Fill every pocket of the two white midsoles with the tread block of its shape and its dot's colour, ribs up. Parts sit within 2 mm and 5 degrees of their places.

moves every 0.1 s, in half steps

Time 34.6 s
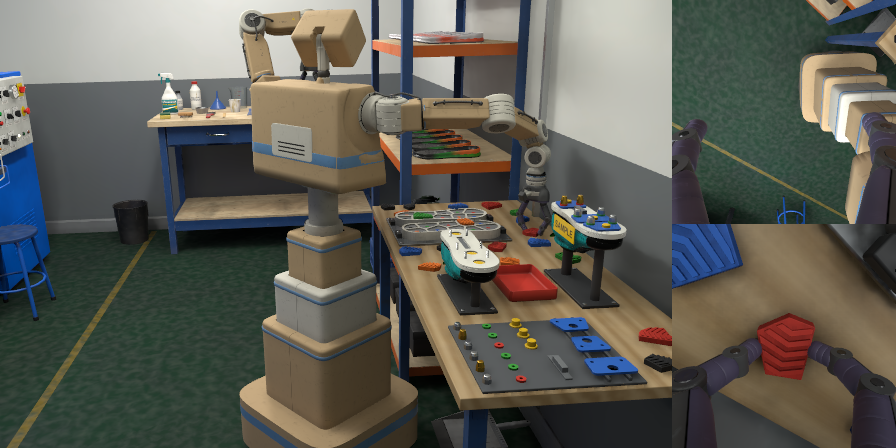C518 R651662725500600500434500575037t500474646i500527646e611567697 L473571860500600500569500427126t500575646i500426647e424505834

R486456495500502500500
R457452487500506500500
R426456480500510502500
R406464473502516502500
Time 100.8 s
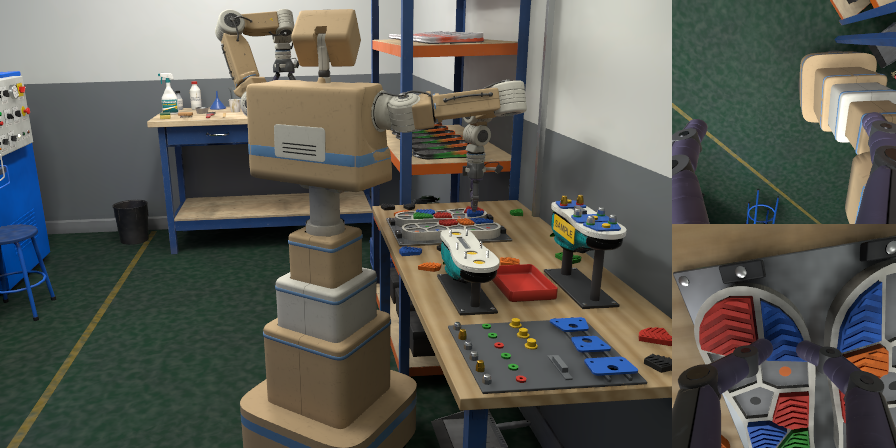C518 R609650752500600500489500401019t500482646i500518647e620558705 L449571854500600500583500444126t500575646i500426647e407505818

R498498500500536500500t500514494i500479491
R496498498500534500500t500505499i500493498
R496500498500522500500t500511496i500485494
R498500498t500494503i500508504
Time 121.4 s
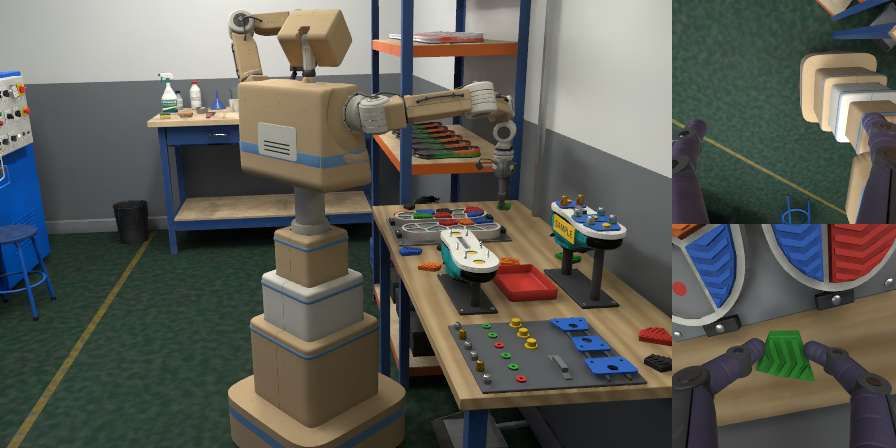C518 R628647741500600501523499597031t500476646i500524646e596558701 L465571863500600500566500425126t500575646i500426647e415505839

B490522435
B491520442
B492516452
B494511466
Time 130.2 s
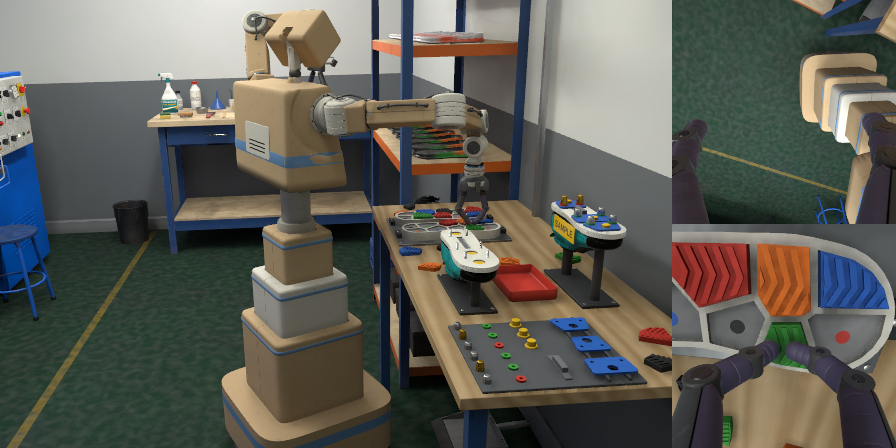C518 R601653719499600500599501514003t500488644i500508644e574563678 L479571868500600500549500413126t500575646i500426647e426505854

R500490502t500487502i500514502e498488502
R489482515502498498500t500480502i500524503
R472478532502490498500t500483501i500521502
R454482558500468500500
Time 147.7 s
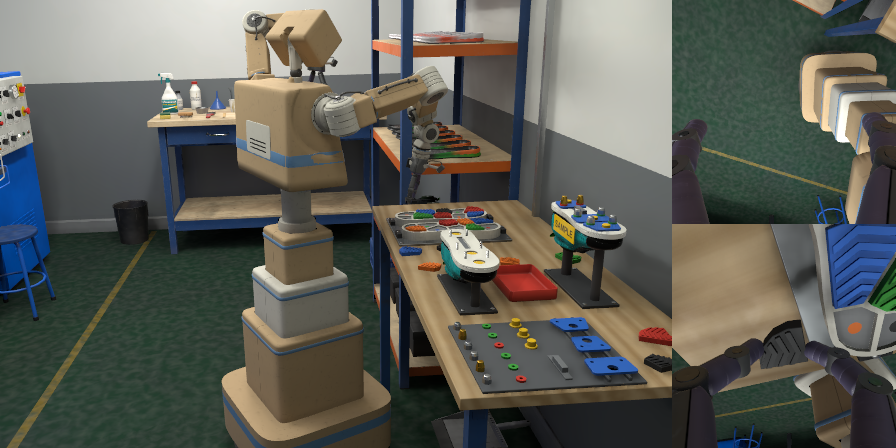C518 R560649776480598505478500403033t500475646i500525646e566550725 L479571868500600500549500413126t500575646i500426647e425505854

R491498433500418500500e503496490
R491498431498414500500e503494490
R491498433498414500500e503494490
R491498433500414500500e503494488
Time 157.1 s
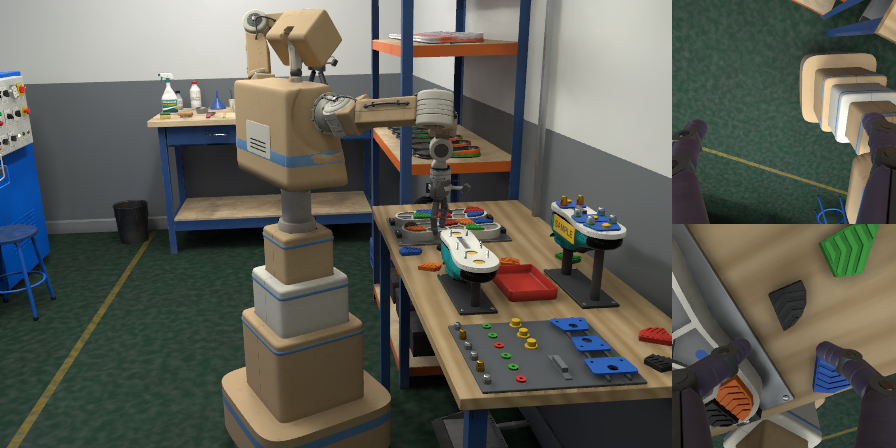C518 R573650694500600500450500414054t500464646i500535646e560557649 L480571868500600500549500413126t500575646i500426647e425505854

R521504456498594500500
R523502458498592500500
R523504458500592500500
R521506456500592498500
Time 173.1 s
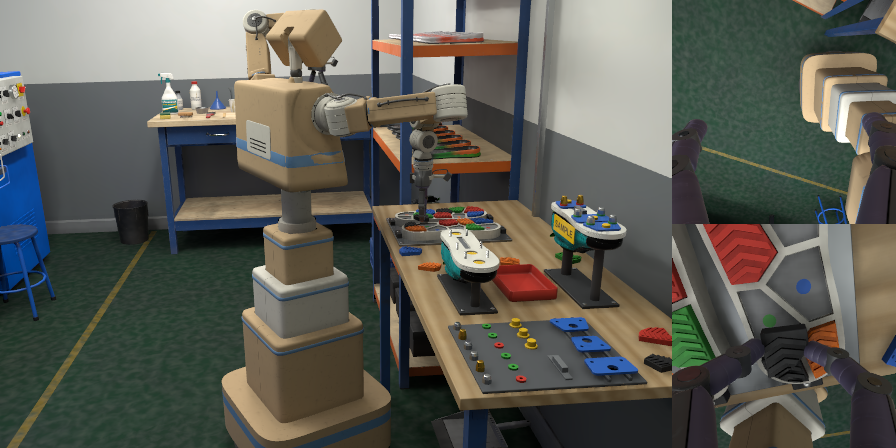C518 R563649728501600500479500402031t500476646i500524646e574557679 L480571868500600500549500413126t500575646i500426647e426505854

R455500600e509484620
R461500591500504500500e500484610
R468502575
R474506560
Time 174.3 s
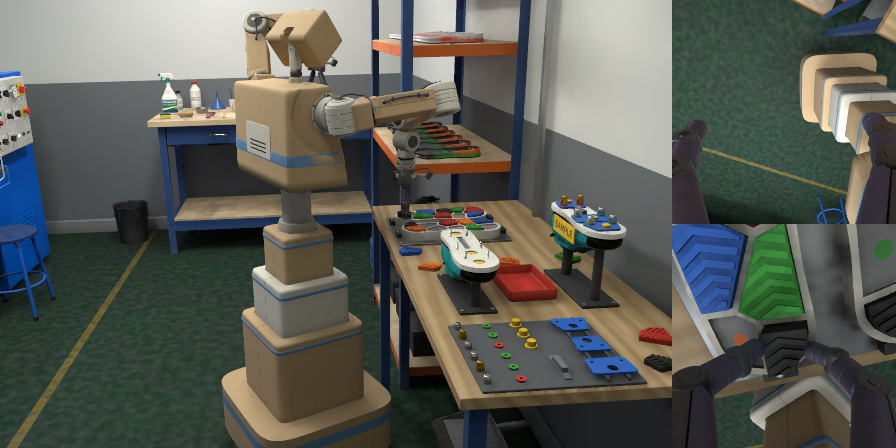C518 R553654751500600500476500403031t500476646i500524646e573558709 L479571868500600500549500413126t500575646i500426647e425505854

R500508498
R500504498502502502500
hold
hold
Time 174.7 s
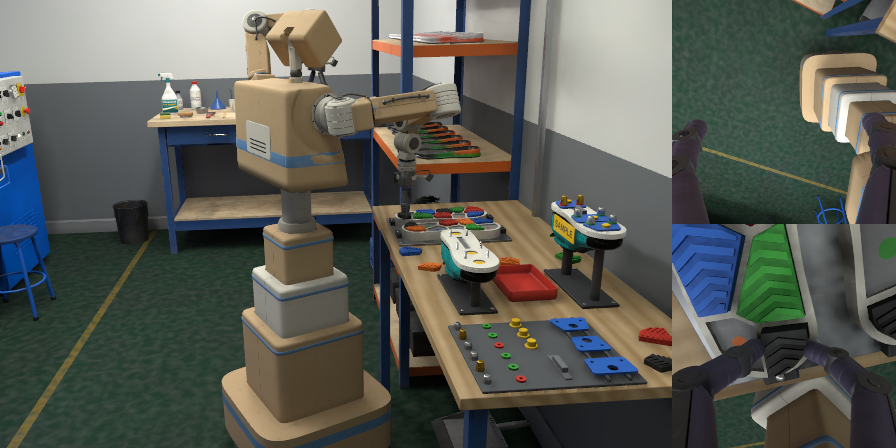C518 R553655751499600501475501403031t500476646i500524646e574559708 L479571868500600500549500413126t500575646i500426647e425505854

R498498498
hold
hold
R500500496
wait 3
R498500496500498500500
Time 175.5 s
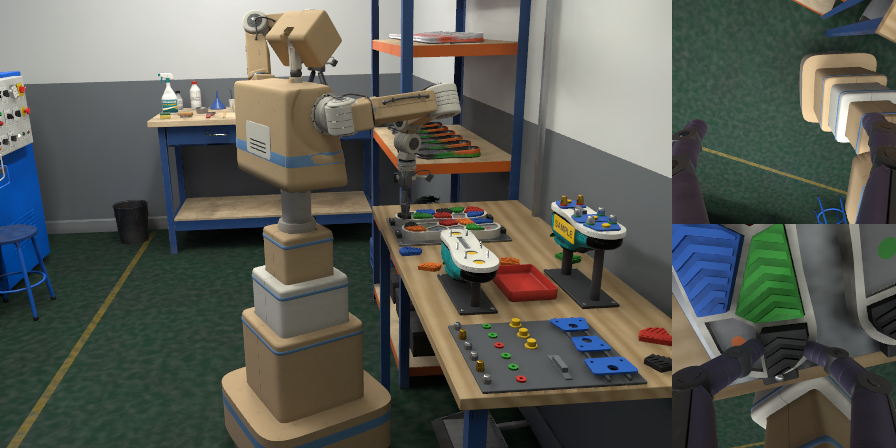C518 R553655751499600501475500403031t500476646i500523646e574559708 L479571868500600500549500413126t500575646i500426647e425505854

R498500494500496500500
hold
hold
hold
Rt500505499i500494499
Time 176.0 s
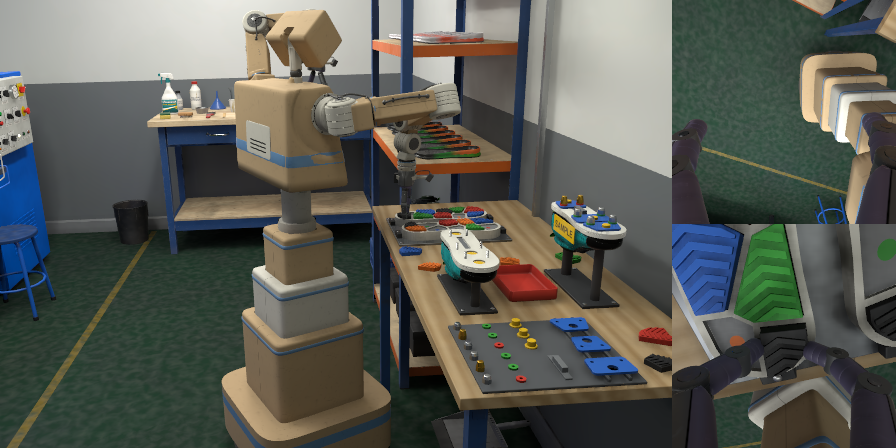C518 R553655750499600501477500403031t500476646i500523646e574559708 L479571868500600500549500413126t500575646i500426647e425505854

Rt500501500i500499500
Rt500498500i500502500
Rt500497500i500503500
hold
hold
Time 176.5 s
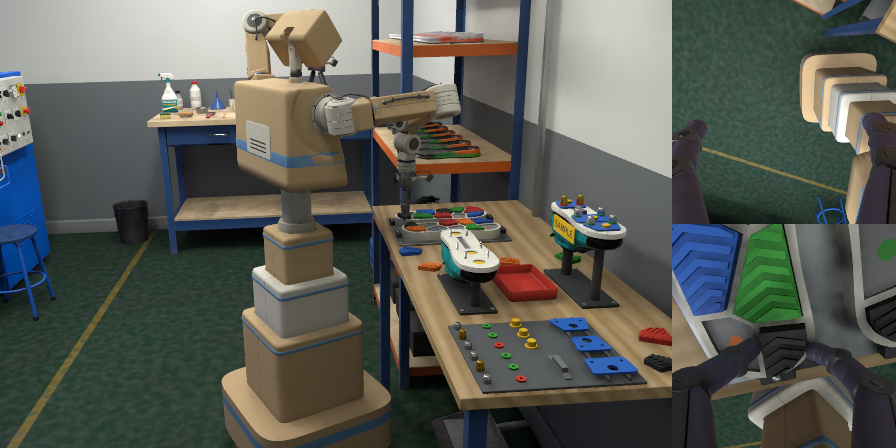C518 R553655750499600501477500403038t500472646i500526646e574559707 L479571868500600500549500413126t500575646i500426647e425505854

hold
R500496498
R500492498
R498484498t500499500
R498480498500500498500i500501500
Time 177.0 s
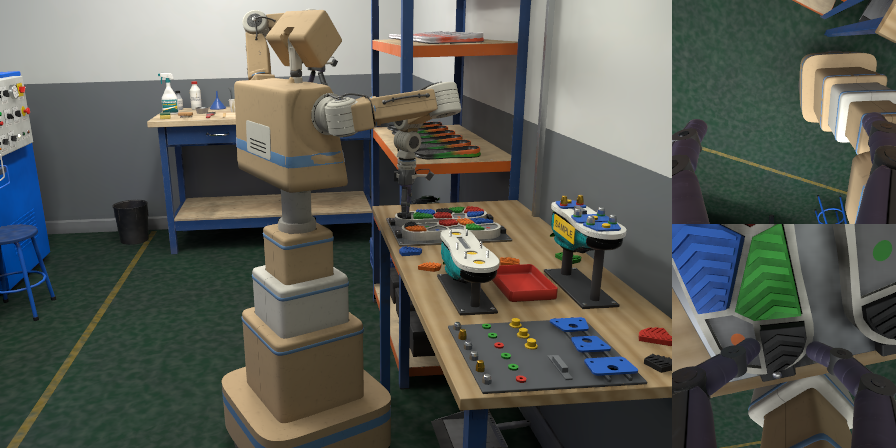C518 R553653750499600501477500403038t500472646i500527646e574558707 L479571868500600500549500413126t500575646i500426647e425505854

R498482498
R498486498
Ri500501501
hold
hold
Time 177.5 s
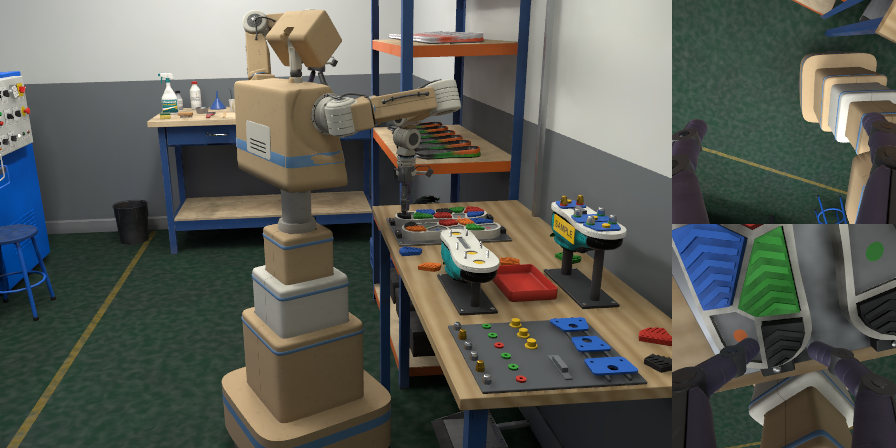C518 R553651750500600501477500403040t500471646i500528647e574557707 L479571868500600500549500413126t500575646i500426647e425505854

R500496498500484500500t500513500i500488500
R498496498500468500500
R498496498500464500500t500509499i500491499
R498496498500464500500t500509496i500486495
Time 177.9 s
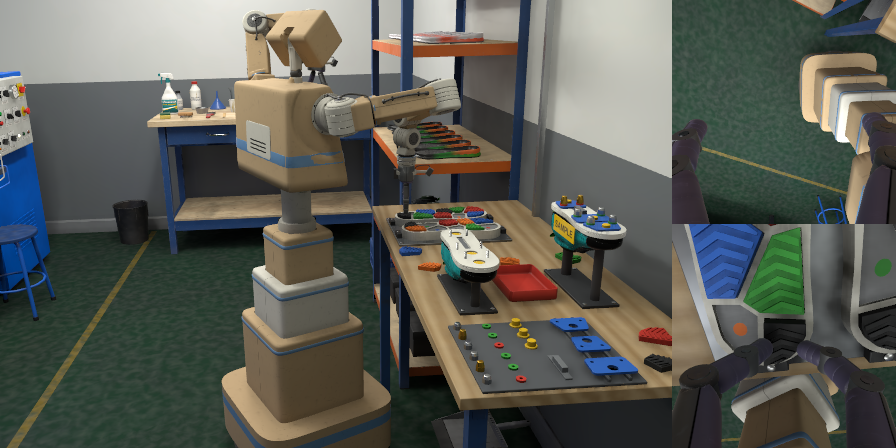C518 R553651750500600500495500400018t500483646i500518647e574556707 L479571868500600500549500413126t500575646i500426647e425505854

R498498498500464500500t500502500i500496500
R498500498500464500500t500508498i500490497e495492510
R498500498500478498500t500514494i500482491
R500502498t500498501i500503502
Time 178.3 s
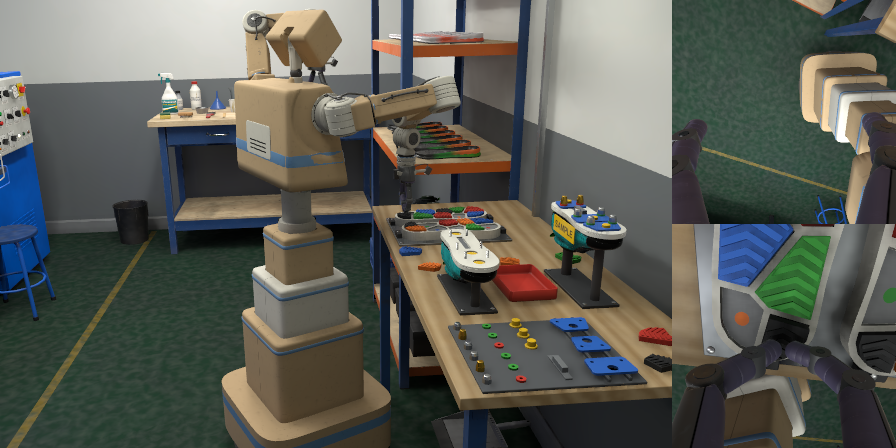C518 R553651750500600500518500402000t500492643i500506643e573554708 L479571868500600500549500413126t500575646i500426647e425505854

R500508498500500500500
R500512498t500493503
R502512498
R504512498t500496501i500505501
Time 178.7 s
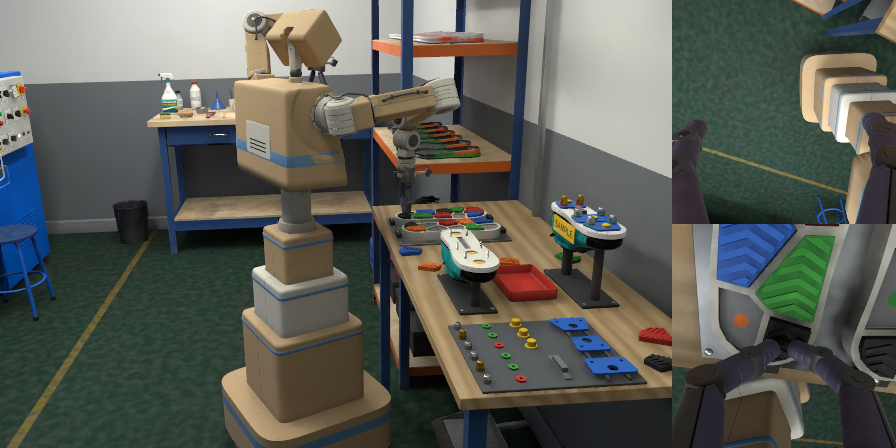C518 R553653750500600500519500402006t500488645i500511645e573556709 L479571868500600500549500413126t500575646i500426647e425505854

R498512496t500495502
R494514496i500505502
R496518496t500494503i500506503
R500520496t500495502i500504502
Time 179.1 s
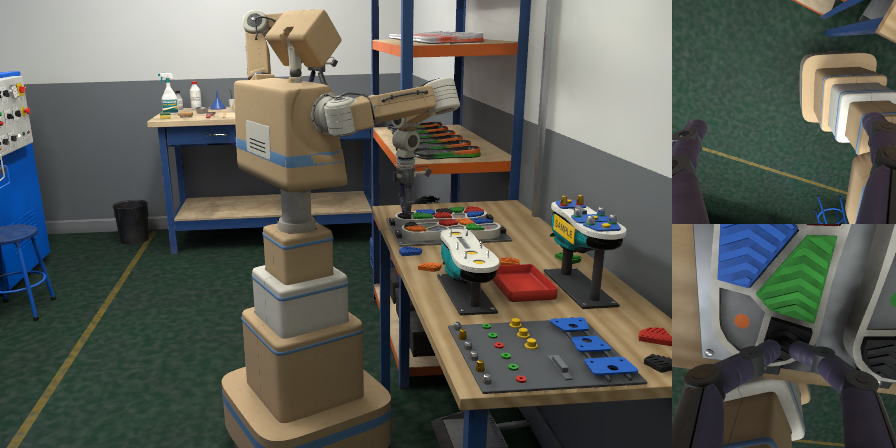C518 R553653750500600500519500402006t500489644i500512645e573556709 L479571868500600500549500413126t500575646i500426647e426505854

R500522494t500499501i500498500
Rt500502500i500493498
Rt500506498i500487496
Rt500510496i500482492
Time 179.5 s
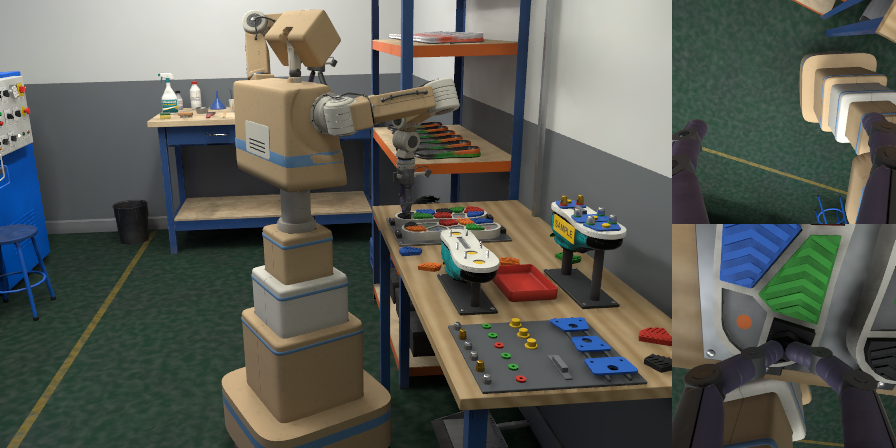C518 R553653751500600501519501402000t500492642i500507643e573557709 L479571868500600500549500413126t500575646i500426647e426505854

R501514490t500507498i500487494
R501502488t500499501i500498499
R501488486t500485504i500515503
R504480478t500476504i500526504
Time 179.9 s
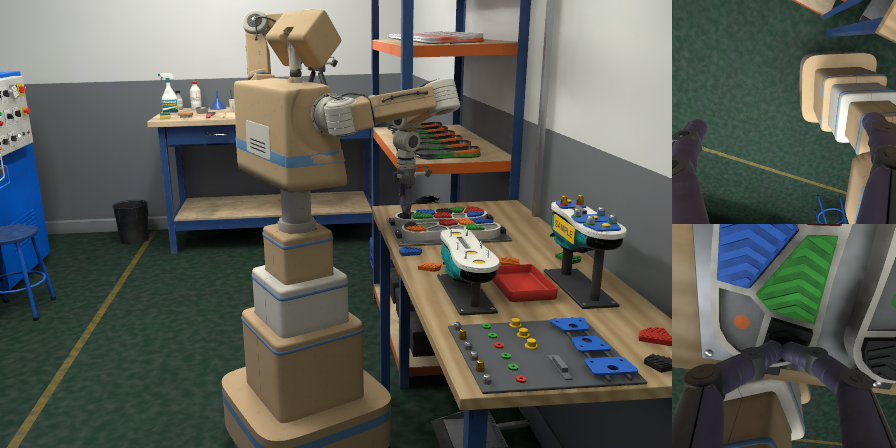C518 R553653750500600500519500402002t500489643i500507643e573556708 L480571868500600500549500413126t500575646i500426647e426505854

R508476467t500478503i500525504
R516478441
R524484414
R528488400
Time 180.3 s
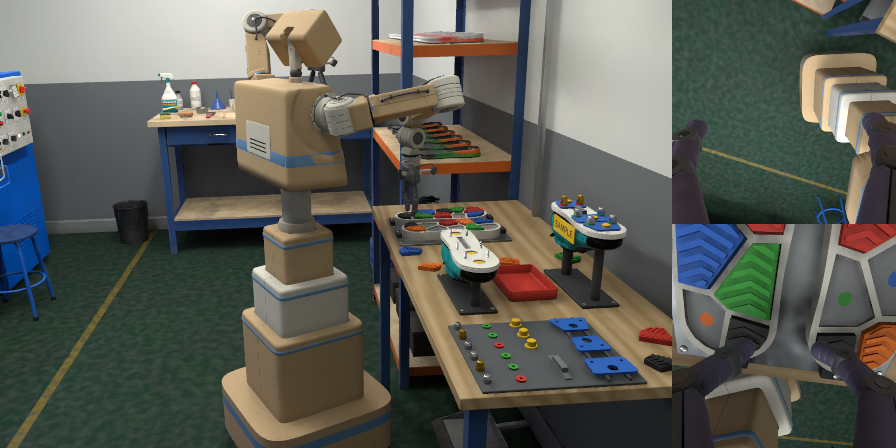C518 R557649738500600500519500402047t500467646i500531646e574553694 L479571868500600500549500413126t500575646i500426647e425505854

R530490399
R525492412
R521492428
R516494447e484498443
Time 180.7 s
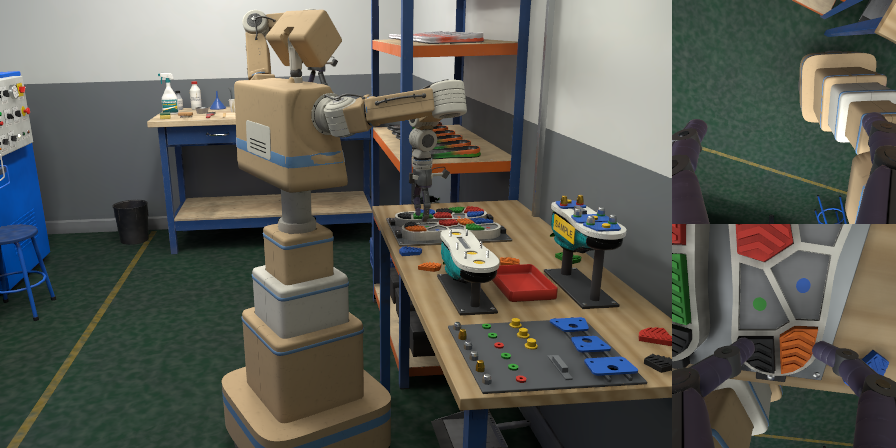C518 R562647721500600500518500402048t500467646i500532646e571554672 L479571868500600500549500413126t500575646i500426647e425505854

R509496463
R505496482
hold
hold
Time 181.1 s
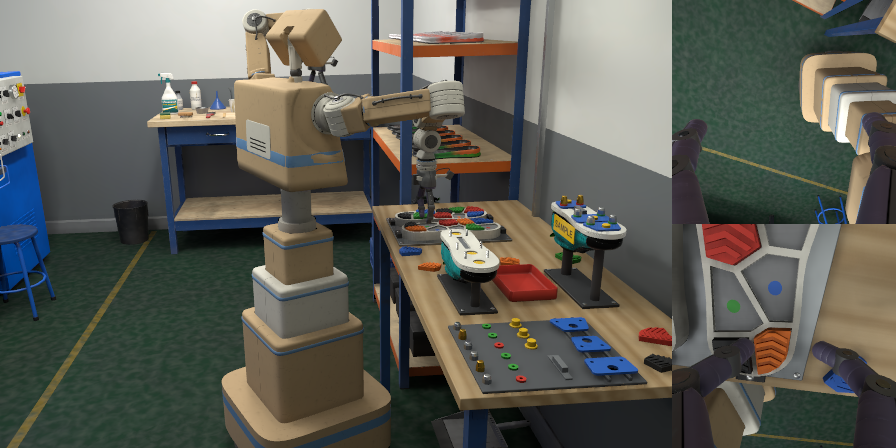C518 R564647714500600500518500402048t500467646i500532646e569554667 L480571868500600500549500413126t500575646i500426647e425505854

hold
hold
B500500499
B501499489
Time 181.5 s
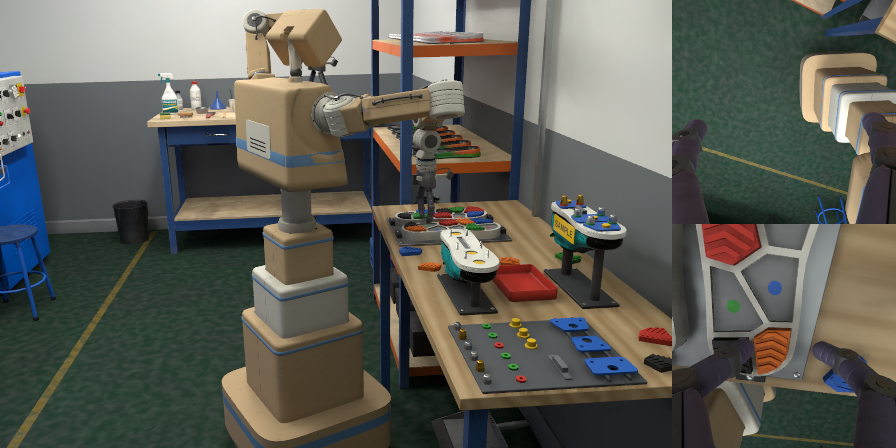C518 R564647714500600500518500402048t500467646i500532646e569554667 L480571868500600500549500413126t500575646i500426647e426505854

B502498472
B503497456
B504497448
B504497446
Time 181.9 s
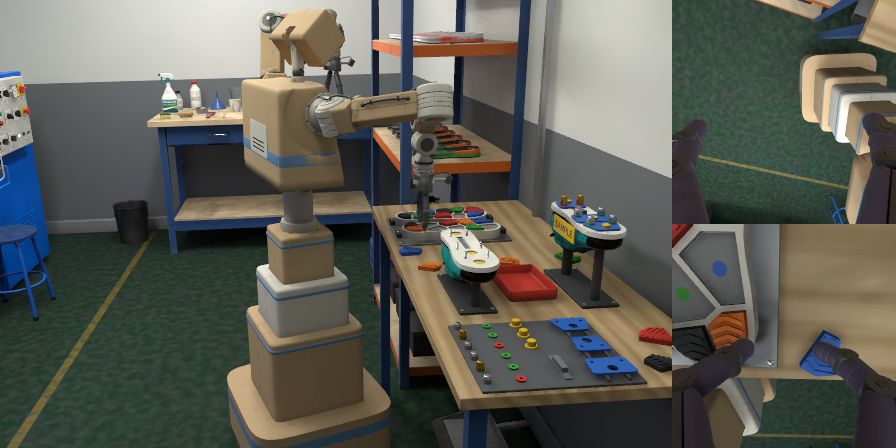C518 R560647700500600500505500400048t500467646i500532646e560554655 L498571864500600500536500407126t500575646i500426647e440505857

B503497455
B502498471
hold
hold
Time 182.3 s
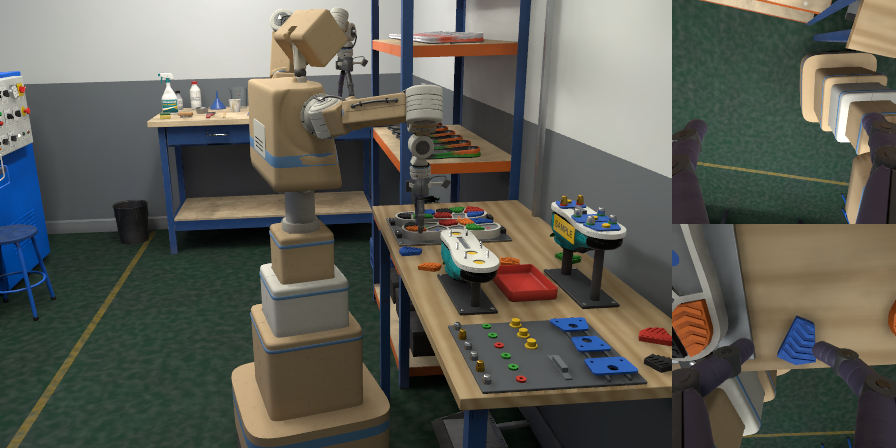C518 R557647693500600500497500400048t500467646i500532646e552554646 L506571860500600500530500405126t500575646i500426647e451505859

hold
hold
hold
R500484496500502500500
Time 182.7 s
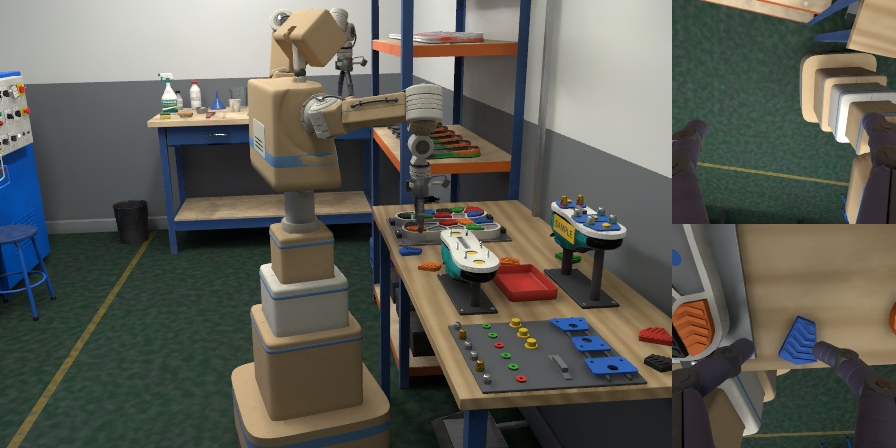C518 R557647693500600500497500400048t500467646i500532646e552554646 L506571861500600500530500405126t500575646i500426647e450505859

R499474490500510500500
R500484474500538500500
R501498460500566500500
R501504460500584500500
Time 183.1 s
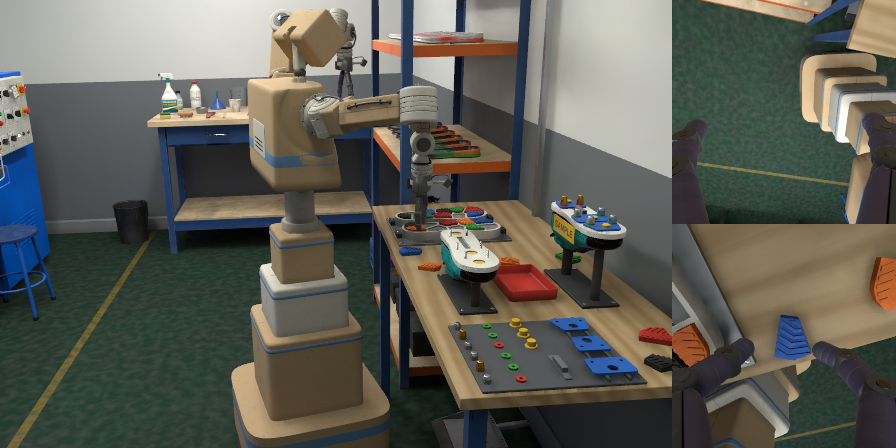C518 R558644687500600500463500407048t500467646i500532646e548554640 L506571861500600500530500405126t500575646i500426647e450505859

R501506466500592500500
R502506468500594500500e480506479
R502504468500596500500
R502504470498596500500
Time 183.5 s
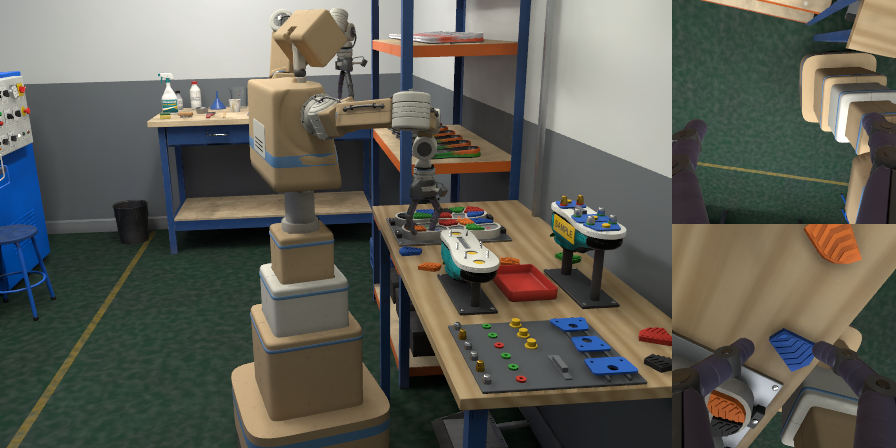C518 R559646680500600501412500453048t500467646i500532646e543556634 L506571861500600500530500405126t500575646i500426647e450505859

R500506470498594500500
R502506470500596500500
R502504470500596500500
R500506470500594500500
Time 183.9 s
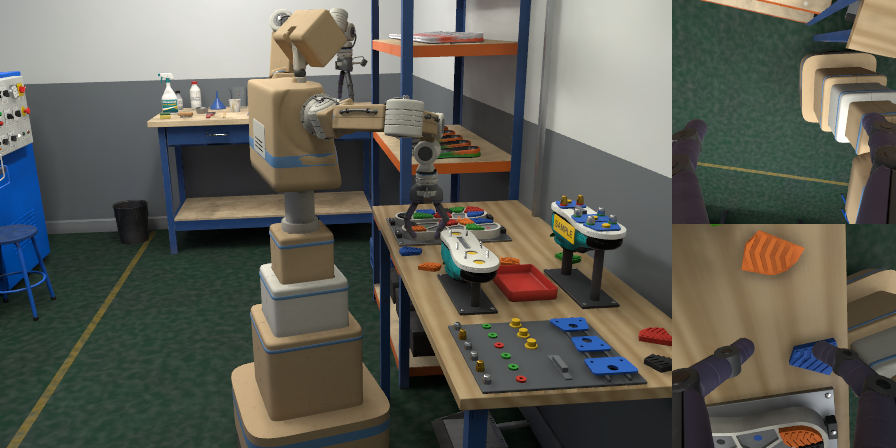C518 R559648673500600500403500524048t500467646i500532646e539560629 L506571861500600500530500405126t500575646i500426647e450505859

R500506472500592500500e481506483
R502506472498594500500e485502485
R502506470498594500500e485506489
R502506470498594500500
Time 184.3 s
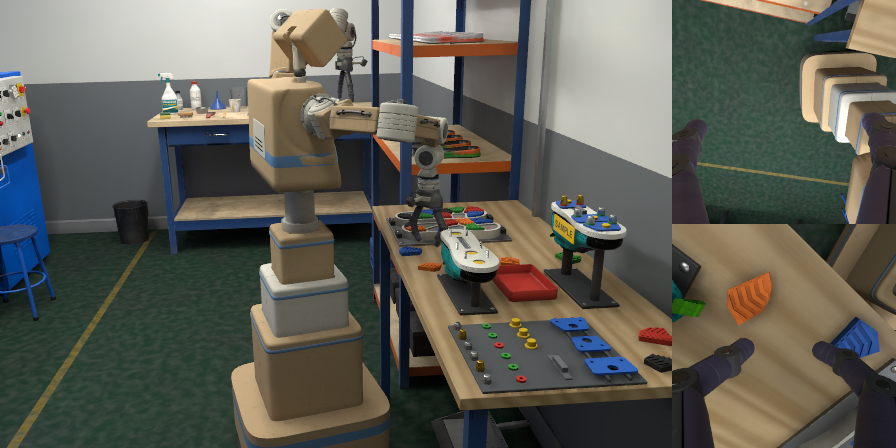C518 R560650667500600500441500581048t500467646i500532646e534561626 L506571861500600500530500405126t500575646i500426647e450505859

R502506470500596500500
R500508472500596498500
R500510470500592498500
R501516466500586500500
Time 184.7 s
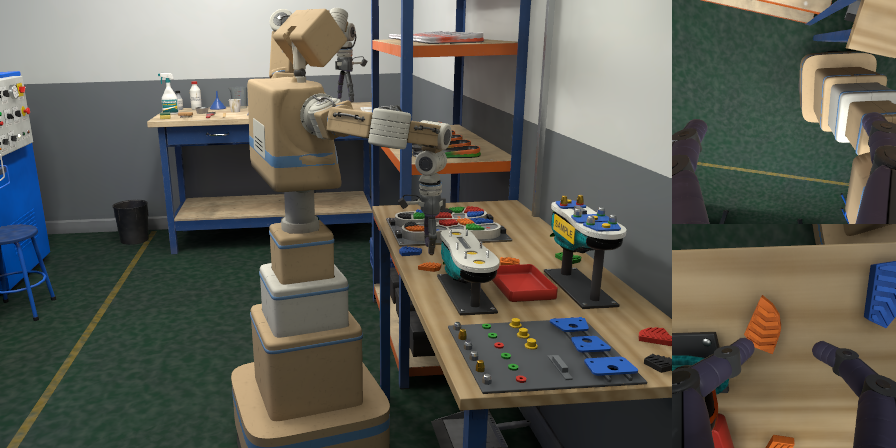C518 R561652660500600500508500600048t500467646i500532646e529564623 L506571861500600500530500405126t500575646i500426647e450505859

R503522462500576500500
R502526474500546500500
R499528490498516500500
R498518498
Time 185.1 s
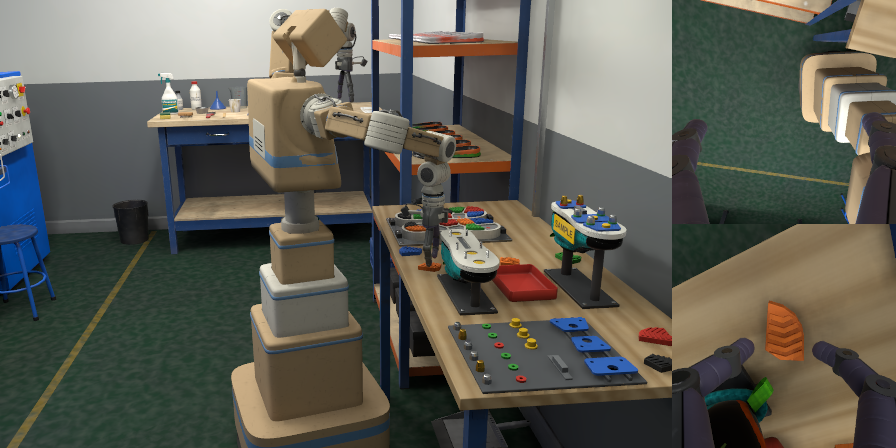C518 R561658655500600500536500593048t500467646i500532646e528566622 L506571861500600500530500405126t500575646i500426647e450505859

hold
hold
hold
hold
hold
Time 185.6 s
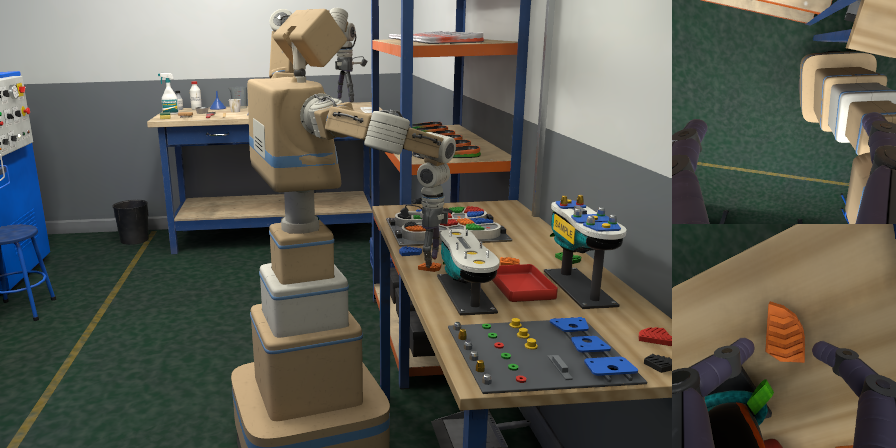C518 R561659655500600499536501593048t500467646i500532646e528566622 L506571861500600500530500405126t500575646i500426647e450505859

R498496504
hold
hold
hold
R496506500502500500500t500505500i500495500
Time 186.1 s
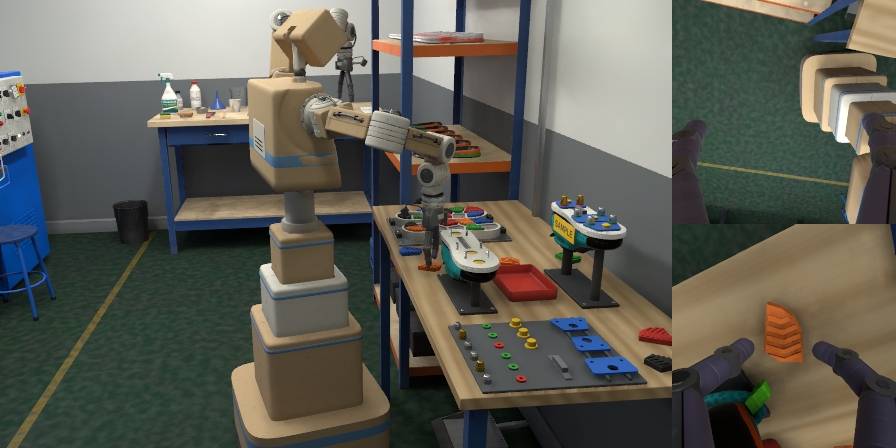C518 R561659656500600499536501593048t500467646i500532646e528566622 L506571861500600500530500405126t500575646i500426647e450505859

R494516500
R496516502t500505500i500495500
R498512502t500505500i500495500
R498506500500502498500t500505500i500495500
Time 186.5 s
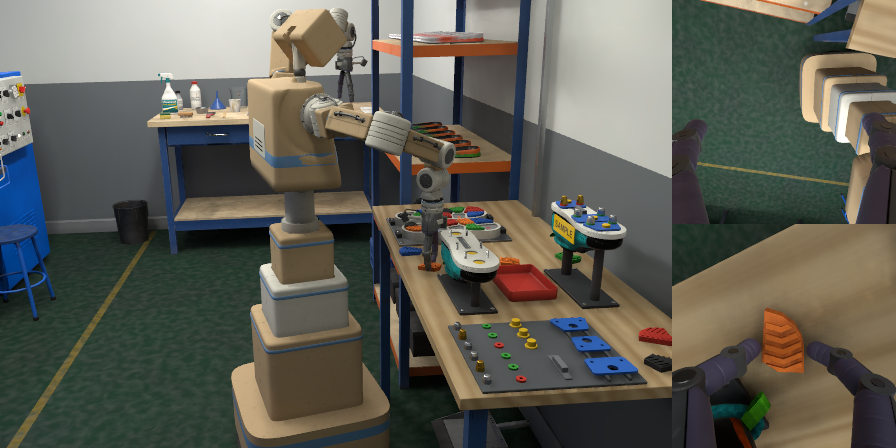C518 R561662656500600500536500593037t500473646i500526646e529567622 L506571861500600500530500405126t500575646i500426647e450505859

Rt500505500i500495500
Rt500501500i500499500
Rt500503499i500493498
Rt500507498i500488497
Rt500509497i500486496
R498494502i500487496
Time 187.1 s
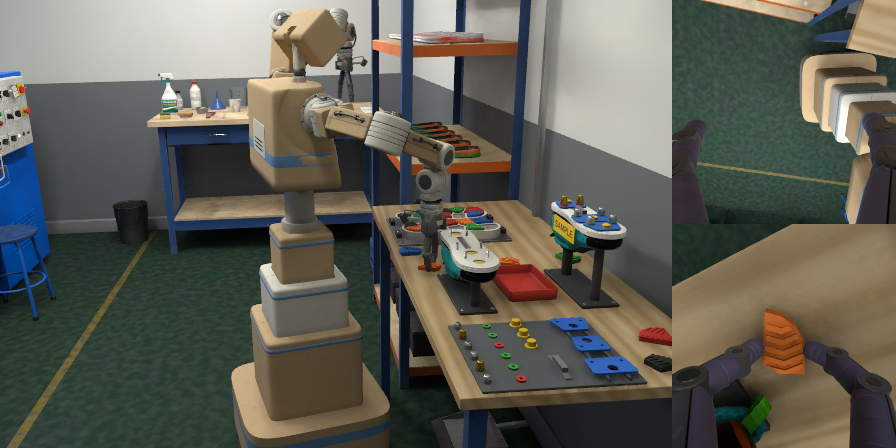C518 R561663656500600500537500593031t500476646i500523646e528567622 L506571861500600500530500405126t500575646i500426647e450505859

R498476504t500509497i500487496
R501456512500498500500
R505448542
R512450575498496502500
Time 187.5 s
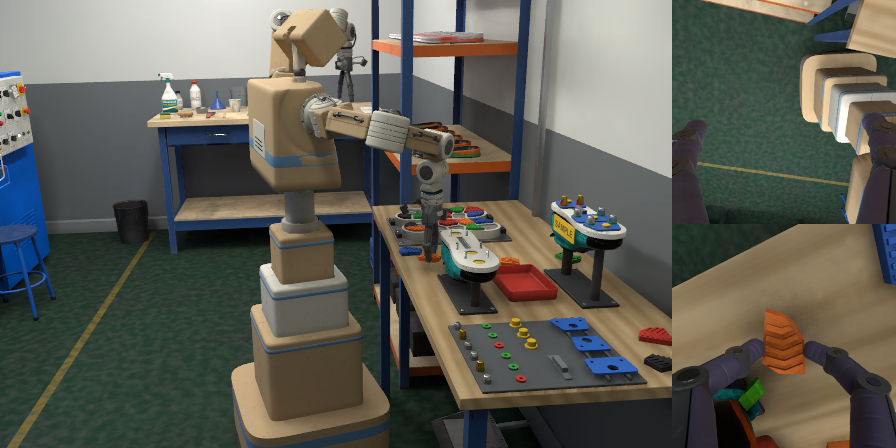C518 R561657658500600500536499593031t500476646i500523646e530566623 L506571861500600500530500405126t500575646i500426647e450505859

R518460599494492502500
R519470613494490502500e599464589
R517478619494488502500e596460607
R515480619494486502500e585456618
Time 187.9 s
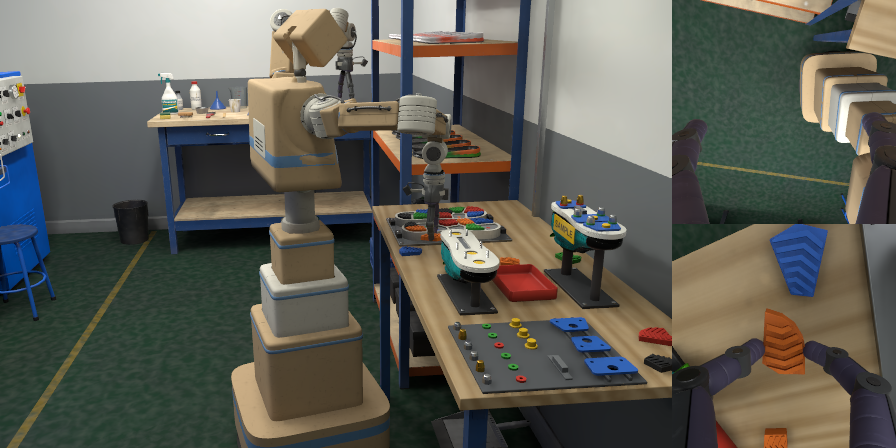C518 R566649683499600496529505596031t500476646i500523646e550558641 L506571861500600500530500405126t500575646i500426647e451505859

R511484618494486502500e570466623
R505486620494488502500e556470632
R499488620494488500500e540472635
R493488619494486500500e526480634
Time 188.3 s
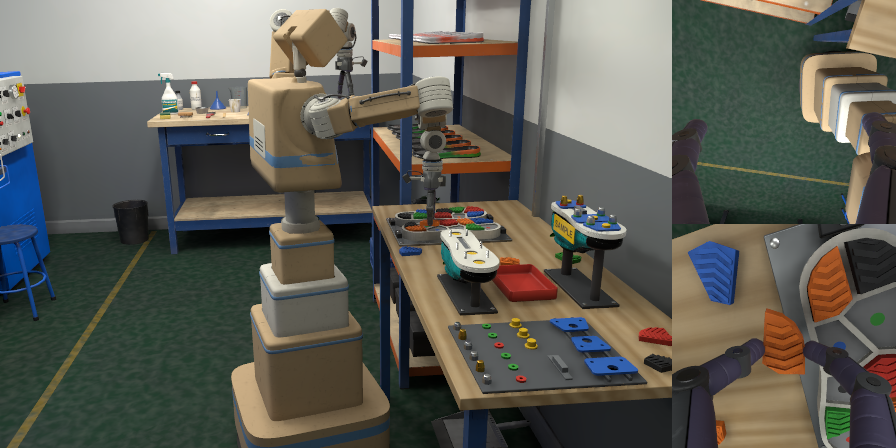C518 R567647709498599490520510597031t500476646i500523646e562551670 L506571861500600500530500405126t500575646i500426647e450505859

R485490617496486500500e512492631
R479494616494486500500e502498628
R473496616494486500500e484490638
R469498615494488500500e472492633
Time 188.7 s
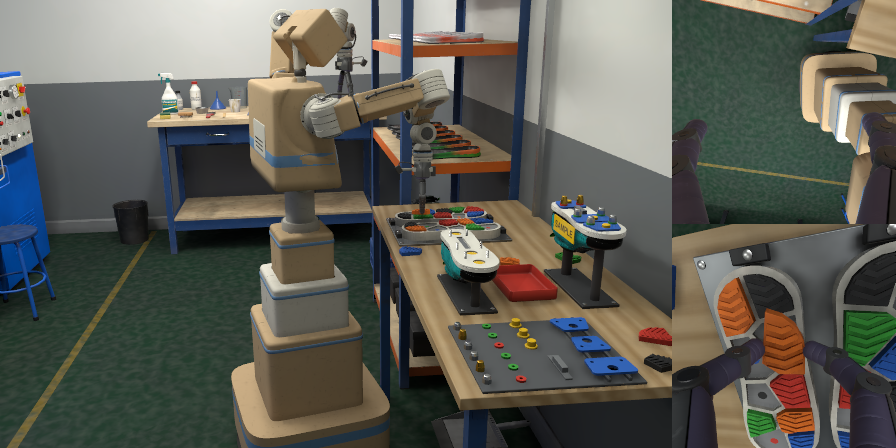C518 R563645735499599485510515598031t500476646i500523646e562548699 L506571861500600500530500405126t500575646i500426647e450505859

R468500609496490500500e465506619
R468504601498492500500
R472512584500494500500
R479518566500496500500
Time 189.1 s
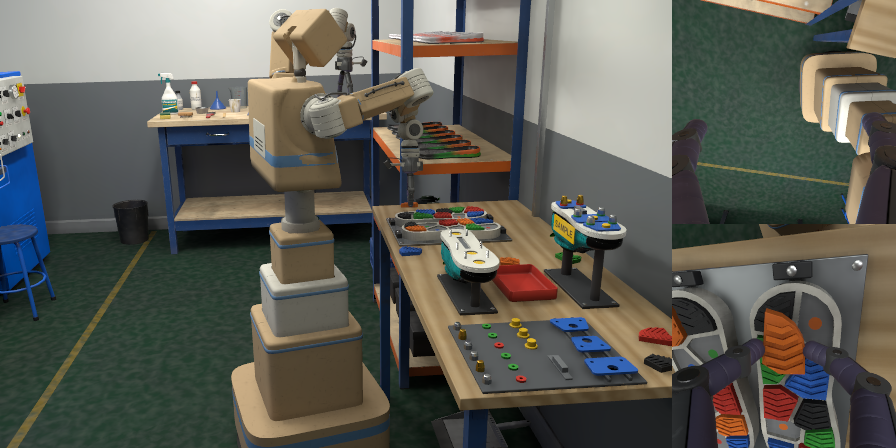C518 R557646755499598481504519598031t500476646i500523646e554551723 L506571861500600500530500405126t500575646i500426647e450505859

R487524537
R495526512
R498516500
hold
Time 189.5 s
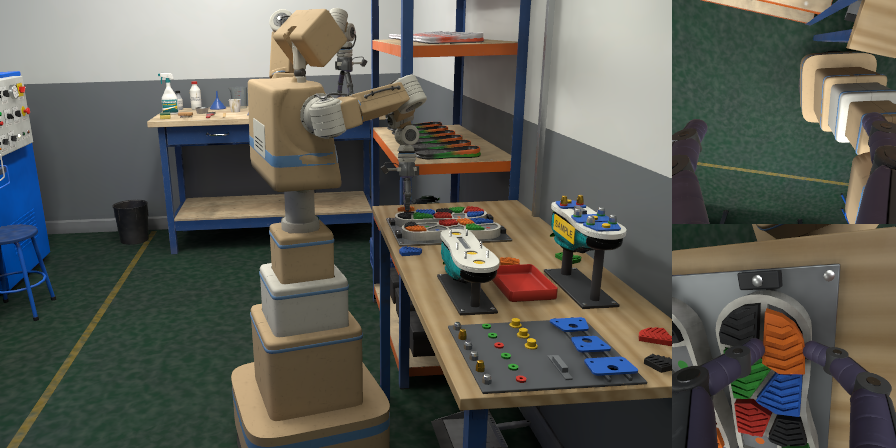C518 R555652762499598481503519598031t500476646i500523646e551556728 L506571861500600500530500405126t500575646i500426647e450505859

hold
hold
hold
hold
R500498494
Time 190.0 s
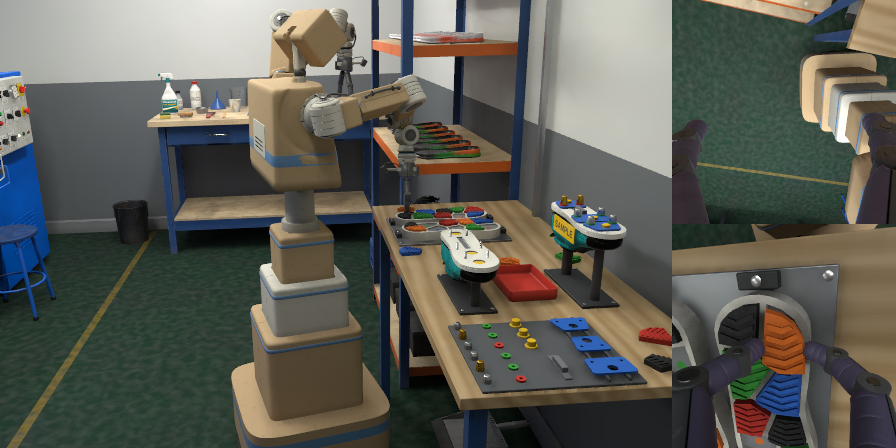C518 R555652762499598481503519598031t500476646i500523646e551556728 L506571861500600500530500405126t500575646i500426647e450505859

R499498492
hold
hold
R500498498
R500500498
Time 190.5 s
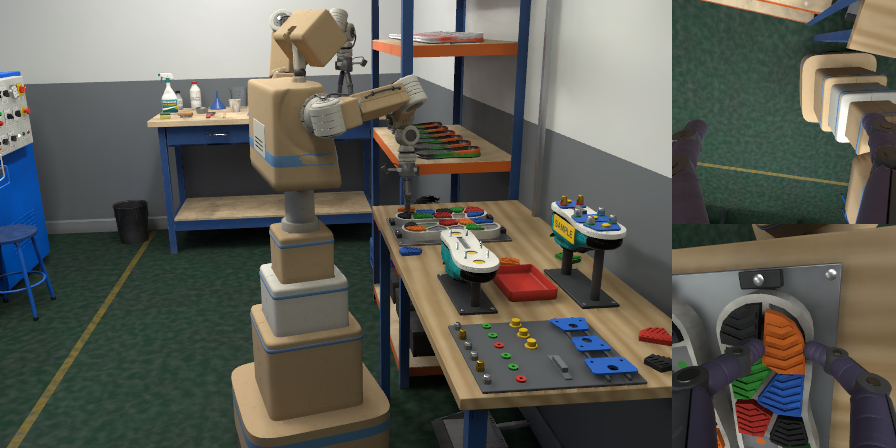C518 R555652762499598481503519598031t500476646i500523646e551556728 L506571861500600500530500405126t500575646i500426647e450505859

R498504498500502500500
R498504498
R498502498
hold
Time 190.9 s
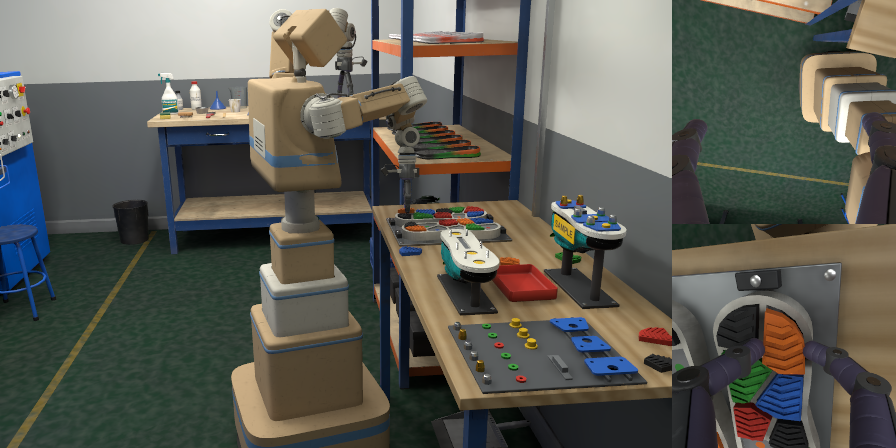C518 R555653762499598481504519598031t500476646i500523646e551557728 L506571861500600500530500405126t500575646i500426647e450505859

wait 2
Rt500504499i500493498
Rt500500501i500499500
Rt500498500i500502500
Rt500497500i500503500
